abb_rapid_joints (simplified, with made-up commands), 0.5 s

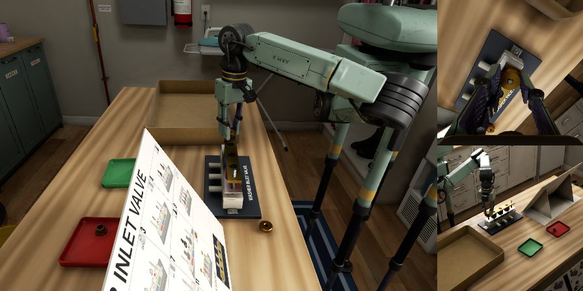R joints -88 113 67 117 59 98 -158, 574 139 1007, 0 0 -100, -85 -52 0, 27. Torso joints 611. Base. Camera 638 844 1383, -4 -85 -52, -100 2 4
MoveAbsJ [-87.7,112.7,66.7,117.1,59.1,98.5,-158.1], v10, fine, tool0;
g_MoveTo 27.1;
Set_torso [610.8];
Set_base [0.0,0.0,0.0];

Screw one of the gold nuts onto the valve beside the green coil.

MoveAbsJ [-85.1,107.0,63.7,117.4,62.3,103.8,-103.9], v50, fine, tool0;
g_MoveTo 22.4;
